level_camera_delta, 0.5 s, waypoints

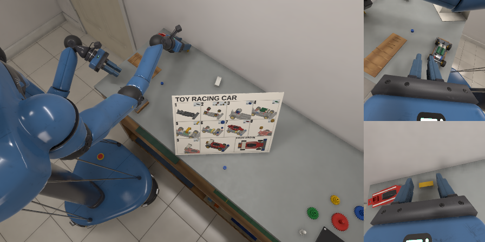R -7 947 916, 55 61 57, 72 0 -69, 59. L -332 903 697, 77 57 -28, -34 0 -94, 18. Base. Camera 1002, -2 90 43, 100 2 0

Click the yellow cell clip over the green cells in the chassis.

R508519508 L500500500 B500500500
